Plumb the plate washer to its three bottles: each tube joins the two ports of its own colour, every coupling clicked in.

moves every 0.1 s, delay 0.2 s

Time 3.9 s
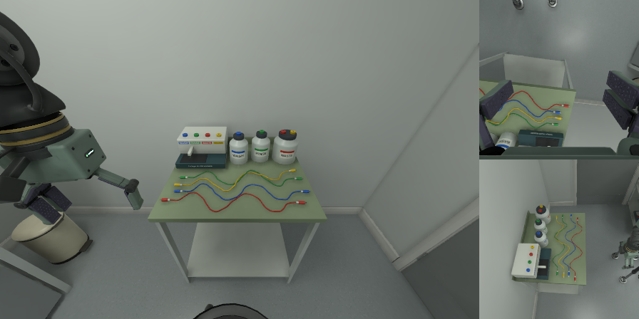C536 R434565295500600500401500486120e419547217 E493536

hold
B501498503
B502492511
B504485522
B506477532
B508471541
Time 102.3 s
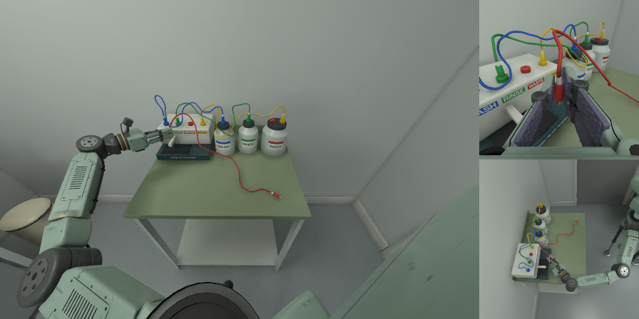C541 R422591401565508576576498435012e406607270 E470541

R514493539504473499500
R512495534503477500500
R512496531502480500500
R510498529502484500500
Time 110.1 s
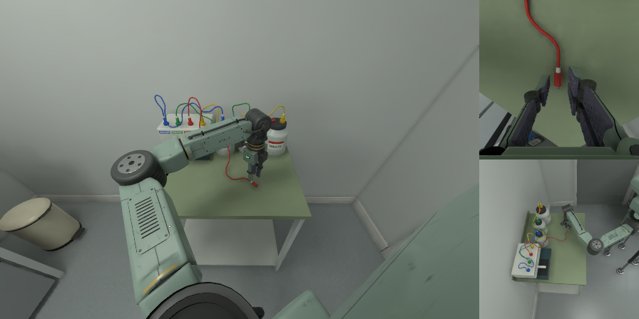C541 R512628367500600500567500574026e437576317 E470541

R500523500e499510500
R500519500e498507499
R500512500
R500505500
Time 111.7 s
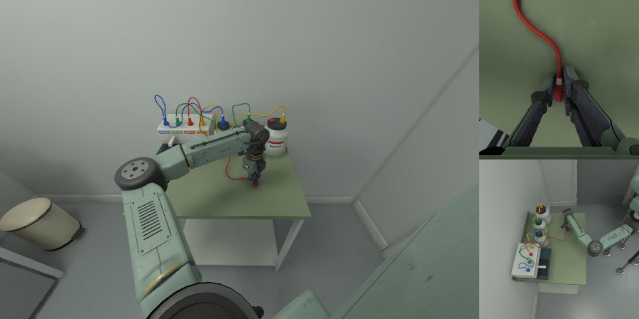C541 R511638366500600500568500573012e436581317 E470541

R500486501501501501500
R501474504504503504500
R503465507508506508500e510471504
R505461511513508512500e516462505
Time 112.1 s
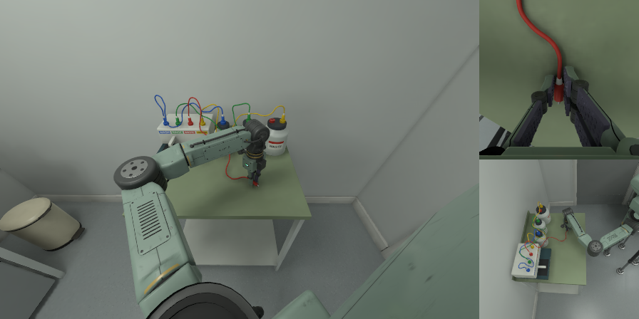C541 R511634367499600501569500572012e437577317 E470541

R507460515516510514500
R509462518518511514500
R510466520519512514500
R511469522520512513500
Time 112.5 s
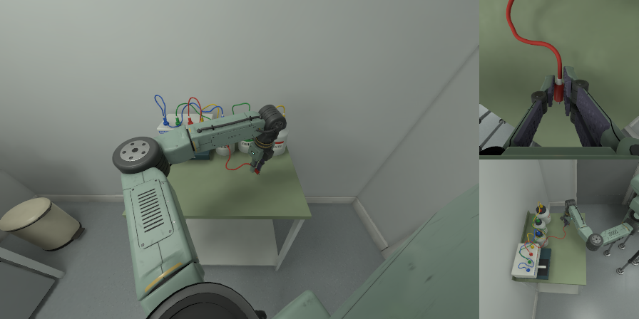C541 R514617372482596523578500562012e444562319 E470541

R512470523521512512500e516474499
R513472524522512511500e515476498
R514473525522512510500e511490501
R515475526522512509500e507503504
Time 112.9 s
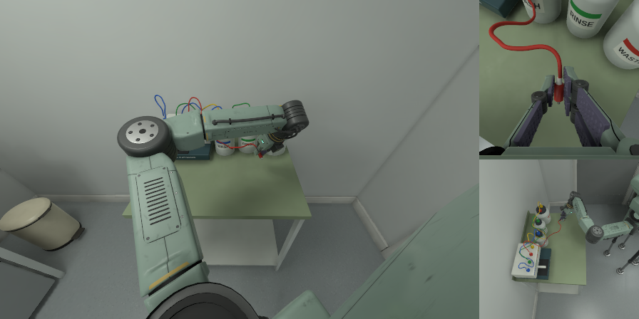C541 R519603382472579555588499547012e452551319 E470541

R516477528523512508500e505509506
R517478529523512507500e503512506
R517478532524512506500
R517480535524512505500
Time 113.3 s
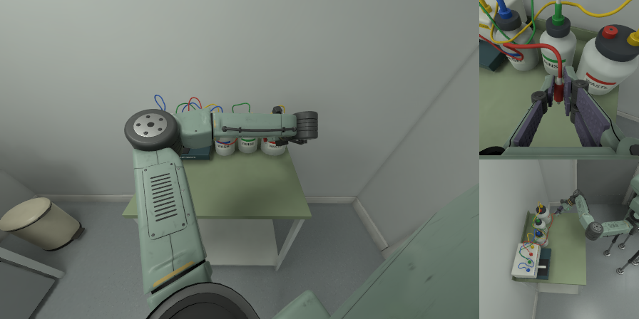C541 R526592394475552582595499530012e454553321 E470541

R517481536523512504500
R517485539521511502500
R515489542519510501500
R510494540514507501500
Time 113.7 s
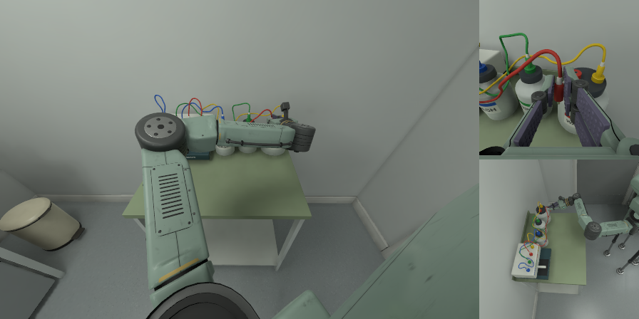C541 R534583410488519597599499513012e457556323 E470541

R506498534508504500500
R502500524
R500502516500501500500
R498502508
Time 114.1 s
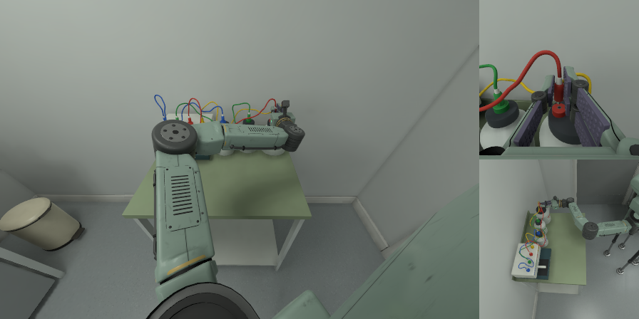C541 R538580426496501600600499504012e461561326 E470541

hold
hold
hold
hold
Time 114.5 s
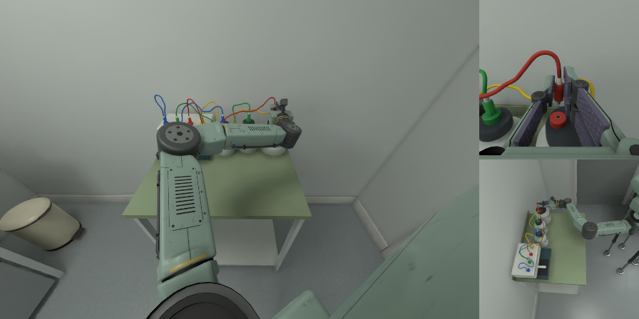C541 R538580429497501600600499503012e461562326 E470541

hold
R500501501
hold
hold
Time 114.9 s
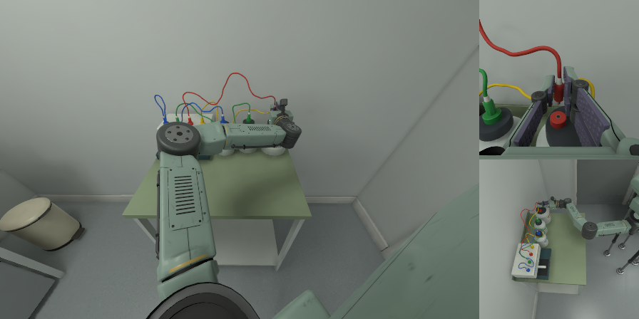C541 R537581429497501600600499503012e461562326 E470541

hold
hold
R500505500501500499500e501501501
R500511500
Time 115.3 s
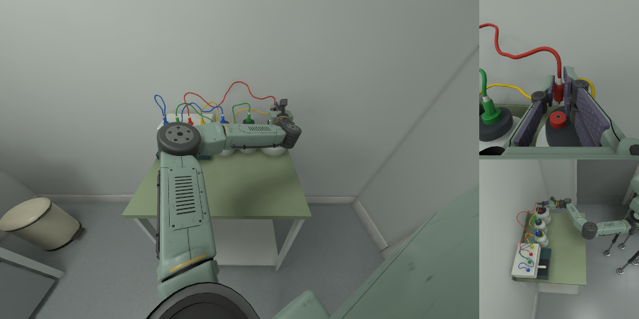C541 R538581429497501600600499503012e461562327 E470541

R500513500
R500512500
R500510500
R500508500
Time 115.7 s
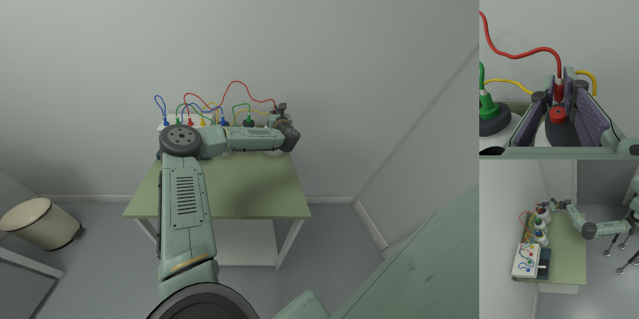C541 R537585429497501600600498503012e461565327 E470541

R500508500
R500510501499500500500
R500515501497500500500
R500520501496500500500
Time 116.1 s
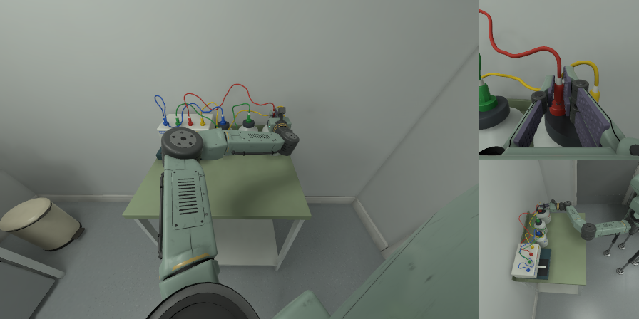C541 R537589429497500600600498503012e461567328 E470541

R500524501495500500500
R500529502494500500500
R500526501
R500524501
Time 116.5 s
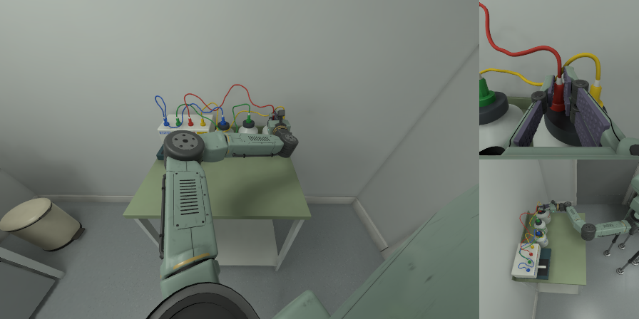C541 R538591430497500600600497503012e462569329 E470541

R500517500495500500500
R500509500497500500500e500496499
R500504500498500500500
R500500499499500500500
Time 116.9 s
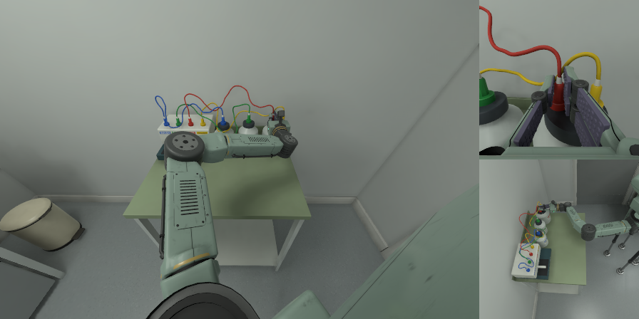C541 R537591430497500600600497503012e462568329 E470541

R500498499
R500497499
hold
hold
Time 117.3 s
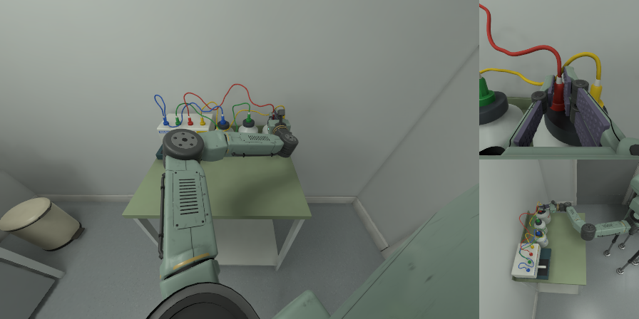C541 R537590429497500600600497503012e461567328 E470541

R500499500
hold
hold
hold
R500500500
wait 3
R500500500500500500514
hold
hold
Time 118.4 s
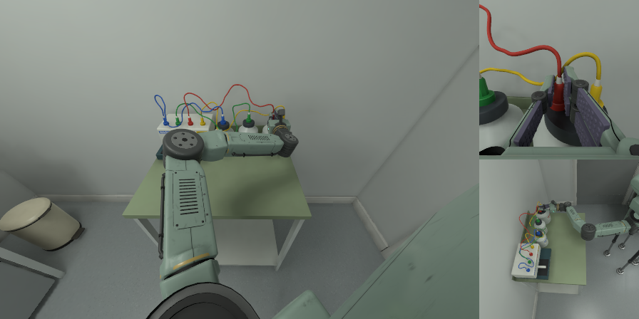C541 R537590429497501600600497503013e461567328 E470541

hold
hold
hold
R500500499
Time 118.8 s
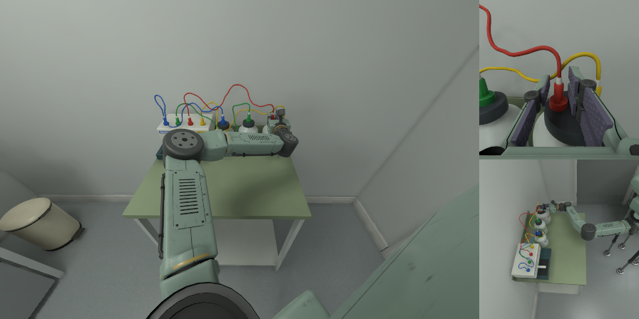C541 R537590429497501600600497503026e461567328 E470541

R500499494
R501497488
R501496478
R501496470500500500540
R501495463500499500540
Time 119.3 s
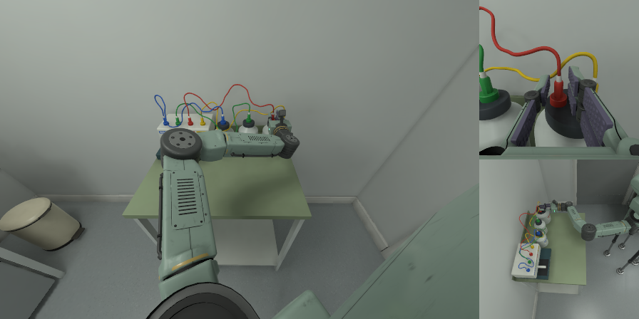C541 R538589422497501600600498503026e459566327 E470541

R501492459500499500540
R501489459500500500537e492485493
R501487462
R501488467
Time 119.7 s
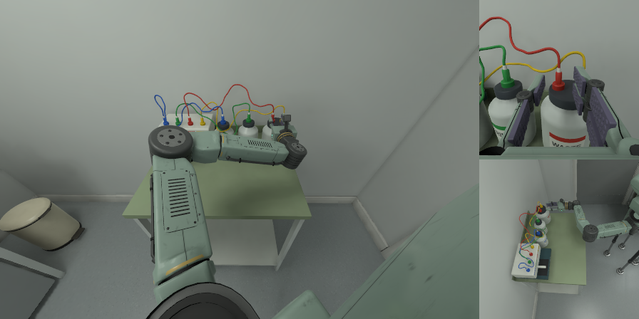C541 R538585404497501600600497503054e455561324 E470541

R501490475
R501492484
R500495491
hold
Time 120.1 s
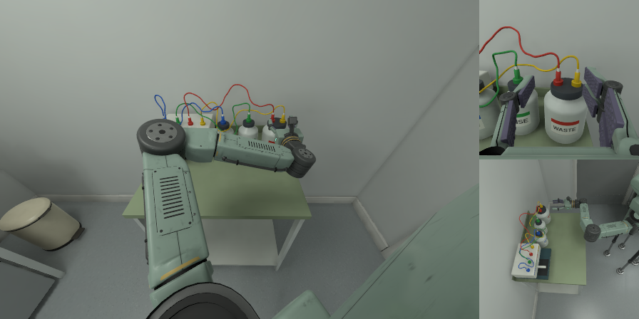C541 R539581394497501600600498503070e454558322 E470541

hold
R500500500
hold
hold
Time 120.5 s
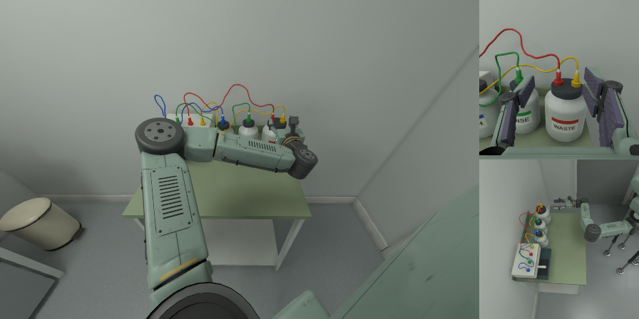C541 R539581394497501600600497503070e454557322 E470541

hold
hold
hold
hold
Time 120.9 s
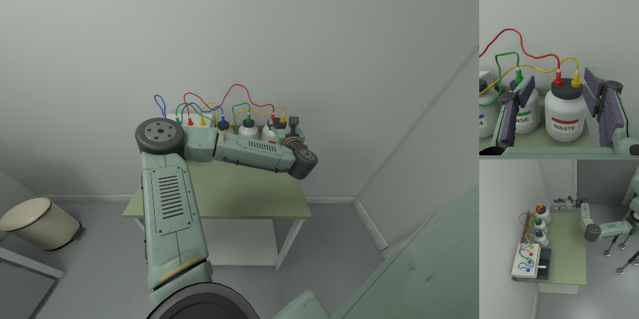C541 R539581394497501600600497503070e454557322 E470541

hold
hold
hold
hold
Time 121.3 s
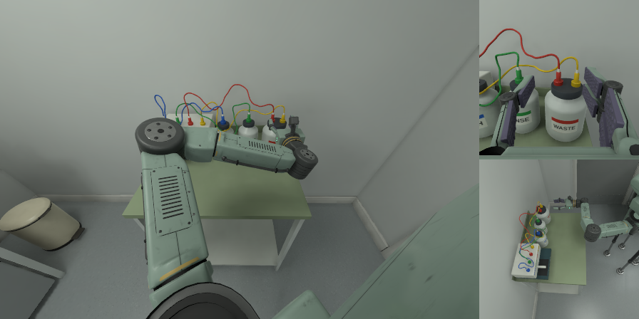C541 R539581394497501600600497503070e454557322 E470541

done
